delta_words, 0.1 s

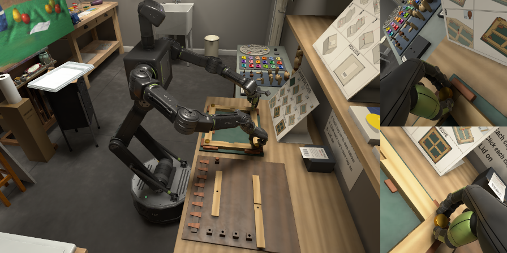R 323 875 963, 1 100 1, 97 -1 24, 22, tips 15 29 124, 24 65 126, 6 67 125, -10 40 66, -22 39 59. L 380 875 1314, -1 100 0, -49 0 -87, 21, tips 15 -32 124, 24 -67 126, 6 -70 125, -10 -40 65, -21 -39 59. Base. Camera 926, -2 61 79, 100 3 0

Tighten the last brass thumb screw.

R near 1 cw 4 close 18t502519494i498486496m499488496r500500497l501501497 L left 1 near 1 cw 3 close 17t501487494i499509497m500507497r500500497l501500497 B500500500
